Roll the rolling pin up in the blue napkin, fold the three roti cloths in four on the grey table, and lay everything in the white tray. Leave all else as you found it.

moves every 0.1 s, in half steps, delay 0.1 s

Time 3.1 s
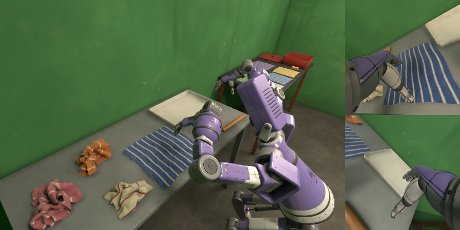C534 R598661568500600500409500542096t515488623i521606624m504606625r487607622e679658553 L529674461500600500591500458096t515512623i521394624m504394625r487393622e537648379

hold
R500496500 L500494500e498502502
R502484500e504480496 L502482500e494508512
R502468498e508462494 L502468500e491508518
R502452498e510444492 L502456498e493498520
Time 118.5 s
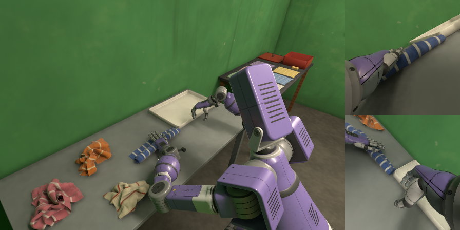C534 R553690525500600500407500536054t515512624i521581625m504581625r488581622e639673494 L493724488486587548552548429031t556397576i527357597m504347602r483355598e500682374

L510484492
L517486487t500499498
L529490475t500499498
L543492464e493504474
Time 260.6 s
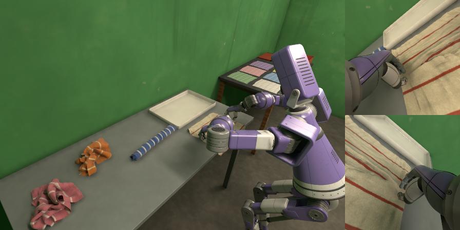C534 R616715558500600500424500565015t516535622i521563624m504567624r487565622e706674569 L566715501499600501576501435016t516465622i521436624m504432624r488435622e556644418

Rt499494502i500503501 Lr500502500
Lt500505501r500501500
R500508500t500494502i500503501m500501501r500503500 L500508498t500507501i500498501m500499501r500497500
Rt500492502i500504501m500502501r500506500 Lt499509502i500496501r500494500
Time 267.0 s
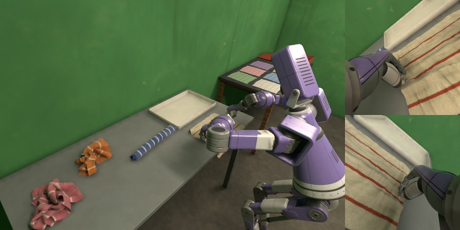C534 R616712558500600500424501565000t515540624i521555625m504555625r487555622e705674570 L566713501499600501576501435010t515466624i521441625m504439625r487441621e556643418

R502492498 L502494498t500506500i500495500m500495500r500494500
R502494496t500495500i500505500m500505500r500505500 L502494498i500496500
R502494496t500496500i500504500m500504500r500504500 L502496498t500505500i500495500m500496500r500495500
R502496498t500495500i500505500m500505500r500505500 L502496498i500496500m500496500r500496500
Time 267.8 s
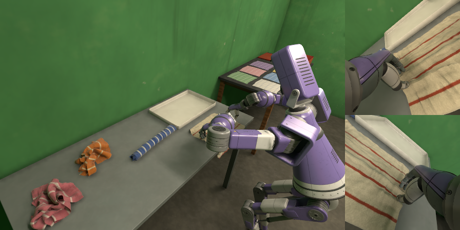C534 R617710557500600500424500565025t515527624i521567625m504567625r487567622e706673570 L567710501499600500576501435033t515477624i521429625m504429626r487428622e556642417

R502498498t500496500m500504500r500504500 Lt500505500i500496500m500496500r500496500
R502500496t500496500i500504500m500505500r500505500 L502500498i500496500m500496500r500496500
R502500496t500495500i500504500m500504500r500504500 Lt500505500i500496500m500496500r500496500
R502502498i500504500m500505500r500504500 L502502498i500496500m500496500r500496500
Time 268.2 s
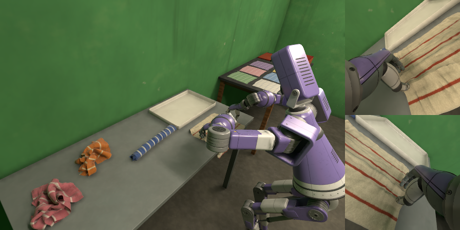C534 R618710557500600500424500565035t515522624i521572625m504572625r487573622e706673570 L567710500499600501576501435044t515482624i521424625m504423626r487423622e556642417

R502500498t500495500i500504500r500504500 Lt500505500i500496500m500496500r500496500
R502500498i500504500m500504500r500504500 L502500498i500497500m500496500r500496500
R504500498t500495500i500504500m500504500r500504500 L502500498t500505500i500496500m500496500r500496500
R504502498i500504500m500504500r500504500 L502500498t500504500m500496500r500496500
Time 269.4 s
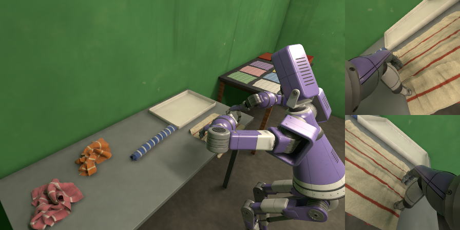C534 R619711555499600500424499565068t515505624i521588626m504588625r487589622e707673569 L568711499499600501576501435076t515499624i521407626m504408626r487407622e556643416

Ri500507500 Li500496500m500495500
Ri500504500
hold
hold
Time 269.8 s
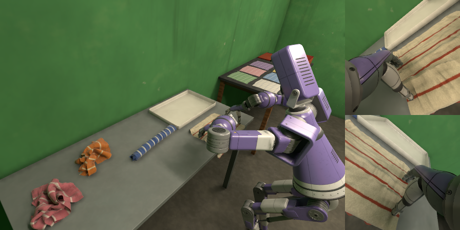C534 R619711555499600500424499565093t515492624i521600626m504601625r487601622e708673569 L568711499499600501576501435094t514508624i521399626m504398625r487399622e556643416

R500502500 L500502500
R500504500 L500504500
R500506498 L502506500
R500508498 L502508500500500502500
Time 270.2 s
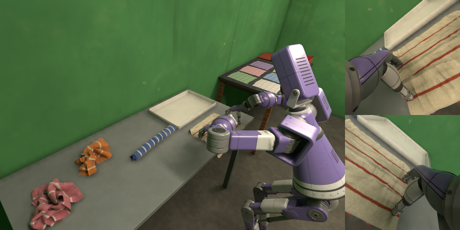C534 R619712555499600500424499565094t515492624i521601626m504601625r487601622e708674569 L568712499499600501576501435094t514508624i521399626m504398625r487399622e556643416

R500508498 L502508500
R502508500 L500508498
R502508500 L500508498
hold
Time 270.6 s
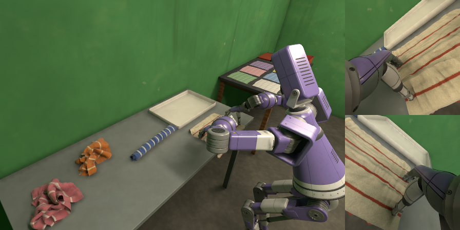C534 R619713555499600500424499565094t515492624i521601626m504601625r487601622e708674569 L569713499498600501576502435094t514508624i521399626m504398625r487399622e556644417

R500504500 L500504500
hold
hold
hold
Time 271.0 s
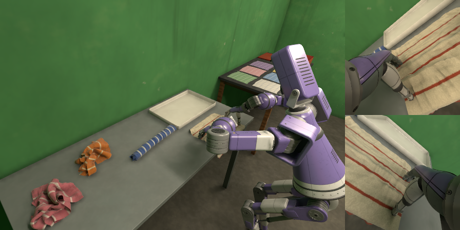C534 R619714555499600500424499565094t515492624i521601626m504601625r487601622e708675569 L569714499498600501576502435094t514508624i521399626m504398625r487399622e556645417

hold
R500504500 L500504500
R500508500 L500508500
R500510500 L500510500
R500510500 L500510500t501500500
R500510500500500498500
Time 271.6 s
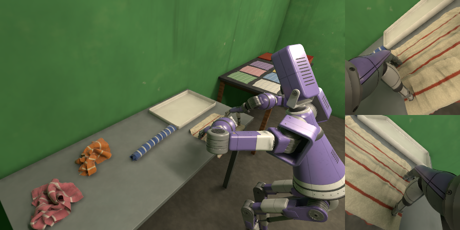C534 R619714555499600501424499565094t514492624i521601626m504601625r487601622e708675569 L569715499498600501576502435094t514508624i521399626m504398625r487399622e556645417

Rt501501500
Lm501500500
hold
hold
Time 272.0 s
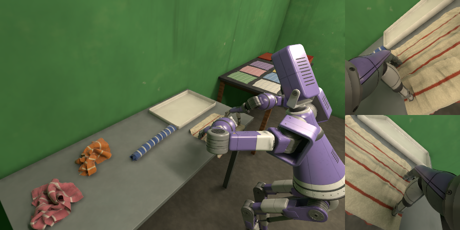C534 R619715555499600501424499565095t514491624i521601626m504601625r487601622e708675569 L569715499498600501576502435095t514508624i521399626m504398625r487399622e556645417

R500508500 Lt502499501
R500508500500500500500t502502501m501501501
Rt501504501i500498500m500498501r500498500 L502508500t501496501i500502500m500503500r500502500
Rt501507502r500494500 Lt501493502i500503501r500506500
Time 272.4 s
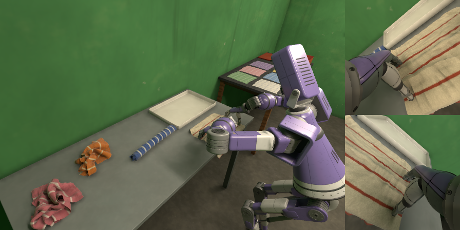C534 R619715555499600502424498565095t514491624i521601626m504601625r487601622e708675569 L568715499498600501576502435094t515508624i521399626m504398625r487399622e556645417

Rt501514502i500495501m500496500 Lt501487503i499506502m500504501
Rt501521503i500492502m500493500 Lt501481503i499509502m500505501
R500508500t501520502
R500508502t501518501i500494501m500495500r500499500 L498508500
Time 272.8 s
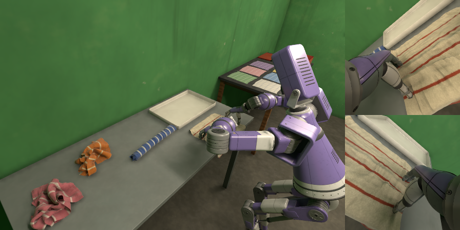C534 R620714555499600501424499565081t514499625i521595627m504597625r487596622e708675569 L569714499499600501576502435082t514501626i520406627m504403626r487404622e556645417

R500508502i500495500m500497500r500498500 Lt502488501i500503500m500502500
Rt501512500i500495500m500497500r500497500 L496508500502498502500r500501500
Rt501511499i500496499m500497500r500497500 Lt502490500m500502500
R498508502502500502500t501511499i500496499m500497500r500497500 Lt502490500i500502500
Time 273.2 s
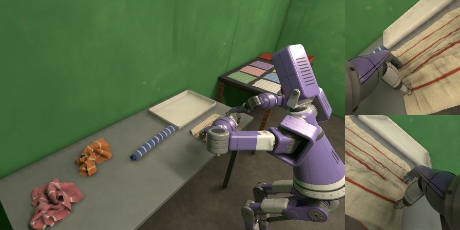C534 R620714555500600501424499565067t514508626i521589627m504592625r487593622e708675569 L569714499499600501576501435073t514495627i520410628m504405626r487405622e556645417

R498506502t501510499i500496499m500496500r500496500 Lr500501500
Rt502511498i500494499m500493499r500493500 L496508502t502490500m500502500r500502500
R500508502t501493499i500503499m500498500r500498500 L496506500i500501500
Rt500498499i500502499m500499500r500496500 Li500502499r500502500
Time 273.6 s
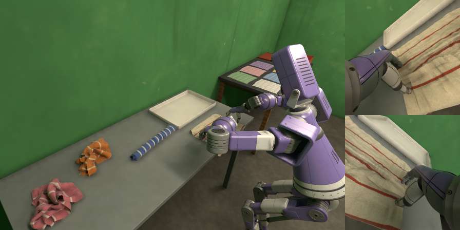C534 R619714555499600501424499565051t515518624i521583626m504586625r487587622e708675569 L569714499499600501576501435067t514492626i520412628m504407626r487406622e556645417

Rt500488500m500500501r500499500 Lt501492499m500502499r500502500
Rt500489500m500499500 Lt501492499i500502499m500503499r500503500
Rt500488500 L498508500t501492499i500503500m500503500r500504500
R500500500t500491500 L500500500500500500500t501490498i500506499m500506500r500506500
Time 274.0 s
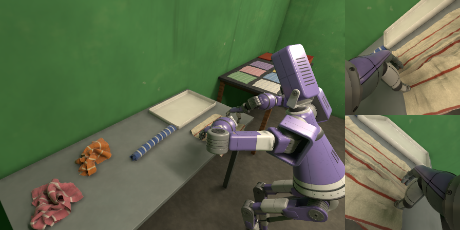C534 R619714555499600501424498565061t515509624i521586625m504586625r487586622e708675569 L569714499499600501576502435059t514486625i520415627m504410625r487409622e556645417

Lt501489498i500508499m500507500r500508500
L498500502t501488497i500509498m500510499r500509500
Rt500503500 Lt501489497i500511498m500511499r500512500
Rt500505500 L500500500t501490498i500510498m500510499r500511500
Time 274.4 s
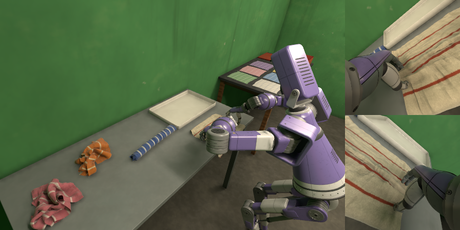C534 R619714555499600501424498565068t515502624i521586625m504586625r487586622e708675569 L569714499499600501576501435037t516474623i520425625m504419625r487419622e556645417

Lt499511502i501497501m500502501r500505500
Lt499520503i501488501m500493501r500492500
Lt499522502i501484501m500489501r500489500
Rt500502501 Li500490500r500489500
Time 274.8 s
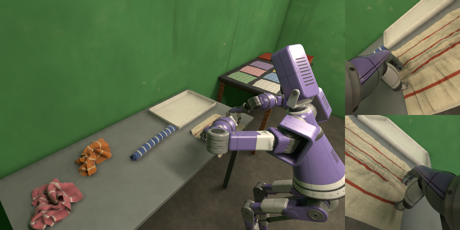C534 R619714555499600501424498565064t515507624i521586625m504586625r487586622e708675569 L569714499499600501576502435047t515483624i521422625m504421625r487422622e556645417

hold
hold
Rt500502500
hold
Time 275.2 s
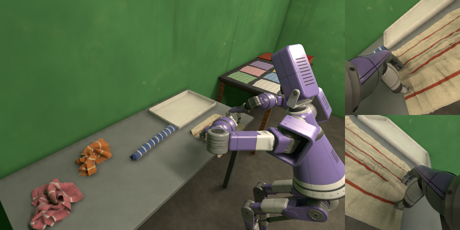C534 R619714555499600501424498565063t515507625i521586625m504586625r487586622e708675569 L569714499499600501576502435062t515492624i521415625m504415625r487414622e556645417

hold
hold
hold
hold
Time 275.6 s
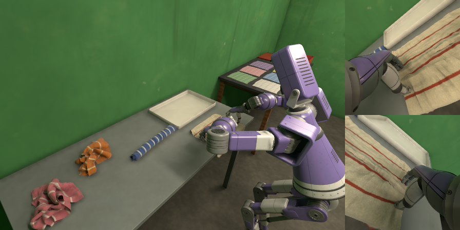C534 R619714555499600501424498565062t515508624i521586625m504586625r487586622e708675569 L569714499499600501576502435062t515492624i521415625m504415625r487414622e556645417

hold
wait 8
Rt501500500i500501500m500501500r500501500 Lt500495500i500504500m500503500r500503500
R500504502t500499500 Lt500494500i500505500m500505500r500505500
R498506502 L500500500502500502500t500494500i500505500m500505500
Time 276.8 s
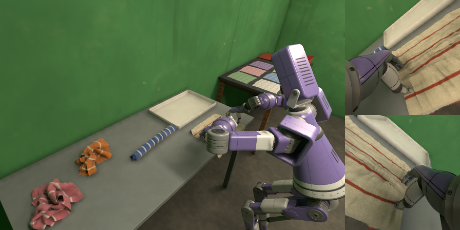C534 R619714555499600501424498565062t515508624i521586625m504586625r487586622e708675569 L569714499499600501576502435061t515491624i521415625m504415625r487414622e556645417

R500506500 Lt500495500i500505500m500505500r500505500
Lt500501500i500501500m500501500r500505500
Lt500496500i500503500m500501500
Rt501500500 Lt500499500m500503500
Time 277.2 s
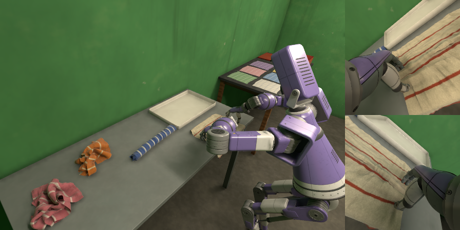C534 R619714555499600501424498565064t515507624i521586625m504586625r487587622e708675569 L569714499498600502576503435049t515485624i521421625m504421625r487421622e556645417

Lt500496500i500503500m500502500r500504500
R500506500 Lt501489498i500506499m500504499r500505500
Lt500497500i500502500m500501500r500503500
Lt500502500i500499500r500498500
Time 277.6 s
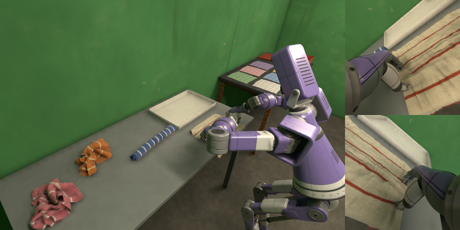C534 R619714555499600501424498565064t515507624i521586625m504586625r487587622e708675569 L569714499498600502576503435042t515481624i521425625m504423625r487425622e556645417

Rt501500500
hold
hold
hold
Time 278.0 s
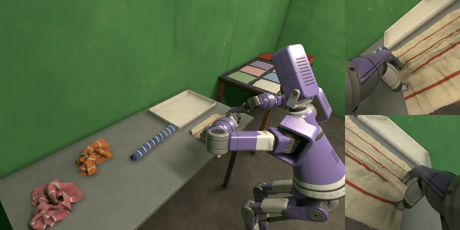C534 R619714555499600501424498565065t515507624i521586625m504586625r487587622e708675569 L569714499498600502576503435043t515482624i521424625m504424625r487424622e556645417

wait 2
R500506500500500500500 L500502500
R500506500498500498500t501500501 L500504500
L500508500
L500510500
hold
L500508500
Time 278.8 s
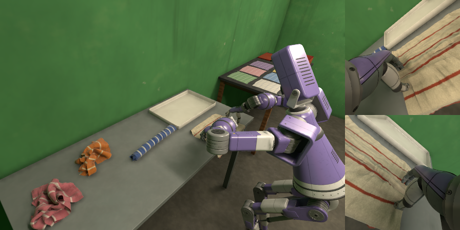C534 R619714555500600500424500565064t515507625i521586625m504586625r487587622e708675569 L569714499498600502576503435043t515482624i521424625m504424625r487424622e556646417

Rm500501501 Lt500501501
Rt501499500
hold
Lt501501501
hold
Rt500499499
L498508498498500500500t501501500
R500508500m500502500 L498506498498500498500
